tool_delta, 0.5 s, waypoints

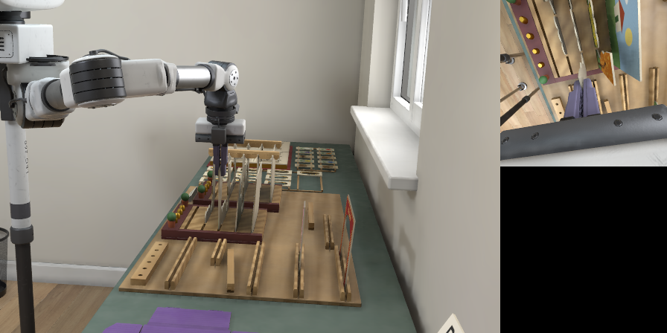R -58 347 1517, 1 99 12, 100 -1 -8, 2. Base. Camera 526, 1 22 98, 100 -3 0

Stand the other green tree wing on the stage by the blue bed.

R504500515500491500498 B499500500
